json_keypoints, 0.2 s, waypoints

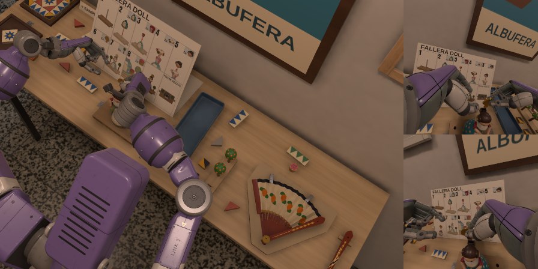R 582 291 225, 7 70 -71, 100 -9 0, 0, tips 16 41 125, 16 56 126, 6 44 66, -10 42 59. L 574 372 254, 9 -76 -65, -99 -13 2, 18, tips 16 -24 124, 15 -70 125, 7 -43 74, -10 -40 66. Base. Camera 65 -292 1383, 40 22 -89, 58 -81 6
{"right": {"points": [573.6, 206.3, 310.3, 571.9, 291.5, 225.2, 591.8, 289.6, 225.3], "thumb": [15.6, 41.4, 124.8], "index": [16.2, 56.3, 125.5], "middle": [6.2, 43.9, 66.4], "ring": [-10.0, 42.1, 58.6]}, "left": {"points": [563.9, 462.8, 331.2, 555.7, 369.3, 254.1, 593.1, 374.3, 253.3], "thumb": [15.5, -23.7, 124.0], "index": [15.2, -69.7, 125.2], "middle": [6.7, -43.2, 73.7], "ring": [-9.8, -40.0, 66.0]}, "base": [0.0, 0.0, 0.000]}

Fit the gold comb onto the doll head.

{"right": {"points": [572.3, 207.1, 309.5, 571.3, 292.1, 224.2, 591.2, 290.2, 224.3], "thumb": [16.2, 48.3, 122.6], "index": [17.2, 50.9, 124.1], "middle": [6.1, 43.6, 66.8], "ring": [-10.0, 42.2, 58.4]}, "left": {"points": [564.0, 462.4, 330.9, 555.7, 369.0, 253.7, 593.1, 373.9, 252.9], "thumb": [15.5, -23.8, 124.0], "index": [15.2, -69.4, 125.1], "middle": [6.6, -43.5, 73.2], "ring": [-9.8, -39.9, 65.5]}}
